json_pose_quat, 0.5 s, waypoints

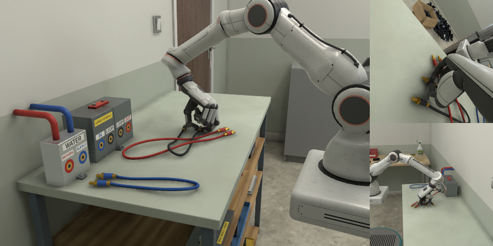R 594 -177 1, 8 22 -97, -98 -18 -12, 0, tips 22 52 153, 27 81 156, 9 61 97, -14 57 87, -30 56 78. Base. Camera 82 892 442, 45 -83 -32, -88 -47 -2
{"arm": {"position": [0.594, -0.177, 0.001], "rotation": [0.110, -0.766, 0.632, 0.040], "gripper": 0.000, "thumb": [0.022, 0.052, 0.153], "index": [0.027, 0.081, 0.156], "middle": [0.009, 0.061, 0.097], "ring": [-0.014, 0.057, 0.087], "little": [-0.030, 0.056, 0.078]}, "base": [0.000, 0.000, 0.000]}

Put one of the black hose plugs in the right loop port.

{"arm": {"position": [0.589, -0.168, 0.015], "rotation": [0.111, -0.761, 0.638, 0.040], "thumb": [0.029, 0.080, 0.138], "index": [0.031, 0.056, 0.139], "middle": [0.009, 0.062, 0.091], "ring": [-0.015, 0.059, 0.080], "little": [-0.030, 0.058, 0.073]}}
